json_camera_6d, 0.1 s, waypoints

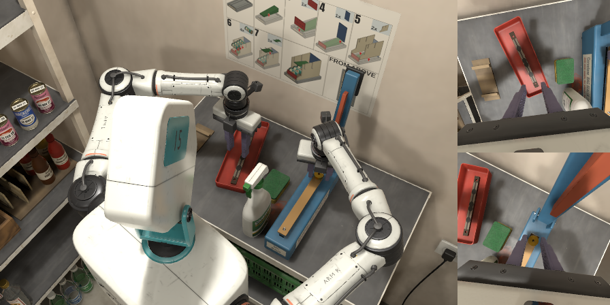R 260 62 1380, 10 39 91, 96 19 -19, 36. L 27 -10 1419, 4 61 79, 83 42 -36, 40. Camera 1253, -4 -61 -79
{"right": {"position": [0.260, 0.062, 1.380], "rotation": [0.246, -0.899, 0.361, 0.964, 0.189, -0.187], "gripper": 0.036}, "left": {"position": [0.027, -0.010, 1.419], "rotation": [0.550, -0.674, 0.493, 0.834, 0.417, -0.360], "gripper": 0.040}}

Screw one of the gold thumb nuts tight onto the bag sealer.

{"right": {"position": [0.260, 0.061, 1.382], "rotation": [-0.397, -0.848, 0.352, 0.916, -0.338, 0.218], "gripper": 0.036}, "left": {"position": [0.027, -0.010, 1.420], "rotation": [0.551, -0.674, 0.491, 0.833, 0.419, -0.361], "gripper": 0.040}}
